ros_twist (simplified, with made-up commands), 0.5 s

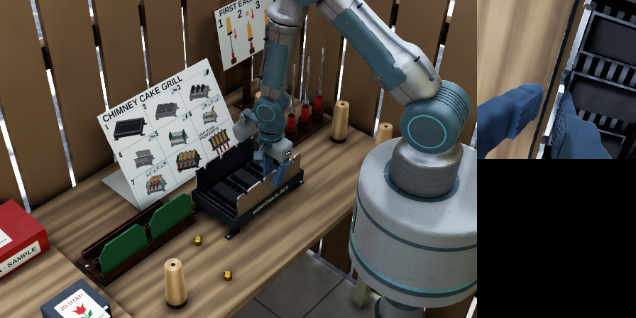R 426 -60 125, 0 -1 -100, 93 -36 0, 16. Base. Camera -3 1202 1325, 29 -70 -65, -92 -38 0

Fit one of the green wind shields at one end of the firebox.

twist: {linear: {x: 0.040, y: 0.027, z: 0.062}, angular: {x: 0.00, y: 0.00, z: 0.00}}
gripper: {position: 0.016}
cmd_vel: {linear: {x: 0.000, y: 0.000}, angular: {z: 0.000}}
